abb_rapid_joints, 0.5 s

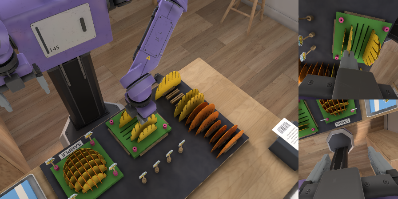R joints 153 59 60 127 91 116 -157, 340 -200 302, 0 0 -100, 0 -100 0, 94. L joints 124 19 54 96 -36 -82 0, 491 70 134, 0 5 -100, -99 -10 0, 1. Torso joints 763. Base. Camera 849 -136 847, -47 31 -82, 56 83 -1
T_ROB_R: MoveAbsJ [153.4,58.7,60.5,127.0,91.3,115.7,-157.0], vmax, fine, tool0;
T_ROB_R: g_MoveTo 94.0;
T_ROB_L: MoveAbsJ [123.7,19.5,54.1,96.5,-36.0,-82.0,0.0], vmax, fine, tool0;
T_ROB_L: g_MoveTo 1.3;
Set_torso [762.9];
Set_base [0.0,0.0,0.0];

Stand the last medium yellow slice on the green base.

T_ROB_L: MoveAbsJ [122.5,19.7,53.7,96.9,-37.9,-79.8,-0.9], vmax, fine, tool0;
T_ROB_L: g_MoveTo 0.0;
